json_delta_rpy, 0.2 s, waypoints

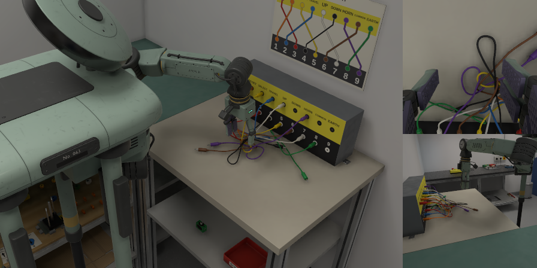R 643 -47 134, 16 0 -99, -1 100 0, 72. Base. Camera -312 -833 997, 57 58 -58, 73 -68 3

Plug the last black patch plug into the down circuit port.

{"arm": {"position": {"x": -4.8, "y": 26.9, "z": 2.9}, "rotation": {"roll": 0.3, "pitch": -0.7, "yaw": 10.2}}}
